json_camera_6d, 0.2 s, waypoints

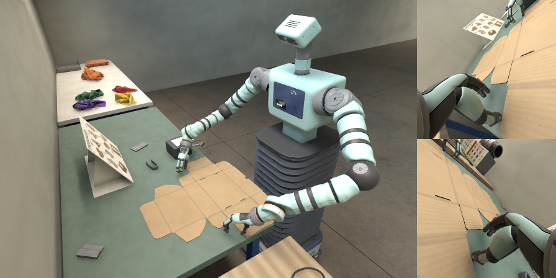R -135 161 1289, -5 95 30, -36 27 -89, 44, tips 12 11 105, 18 67 105, 3 68 105. L 102 353 938, -18 83 52, 97 25 -7, 44, tips 12 -10 104, 18 -67 105, 3 -67 105. Base. Camera 1576, -4 -87 -50
{"right": {"position": [-0.135, 0.161, 1.289], "rotation": [0.932, 0.152, -0.330, -0.360, 0.268, -0.894], "gripper": 0.044, "thumb": [0.012, 0.011, 0.105], "index": [0.018, 0.067, 0.105], "middle": [0.003, 0.068, 0.105]}, "left": {"position": [0.102, 0.353, 0.938], "rotation": [0.190, -0.492, 0.850, 0.965, 0.252, -0.070], "gripper": 0.044, "thumb": [0.012, -0.010, 0.104], "index": [0.018, -0.067, 0.105], "middle": [0.003, -0.067, 0.105]}, "base": [0.000, 0.000, 0.000]}

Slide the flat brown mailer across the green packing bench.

{"right": {"position": [-0.114, 0.159, 1.298], "rotation": [0.954, 0.113, -0.276, -0.298, 0.295, -0.908], "gripper": 0.049, "thumb": [0.015, 0.006, 0.105], "index": [0.018, 0.067, 0.105], "middle": [0.003, 0.068, 0.105]}, "left": {"position": [0.115, 0.352, 0.944], "rotation": [0.250, -0.487, 0.837, 0.954, 0.271, -0.128], "gripper": 0.048, "thumb": [0.013, -0.006, 0.104], "index": [0.018, -0.068, 0.105], "middle": [0.003, -0.068, 0.105]}, "base": [0.000, 0.000, 0.000]}
